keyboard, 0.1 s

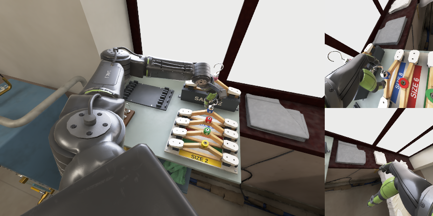R 516 241 154, 0 100 0, 81 0 59, 96, tips 15 -12 123, 21 106 124, 4 106 125, -13 107 122, -28 104 102. L 235 497 476, -1 100 0, -87 -1 -49, 40, tips 15 -19 124, 24 -74 126, 6 -74 125, -10 -40 66, -21 -39 60. Base. Head 54 48. Camera 641, 0 74 67, 100 0 0

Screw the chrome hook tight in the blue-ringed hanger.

L> a1 r1 q10 x1
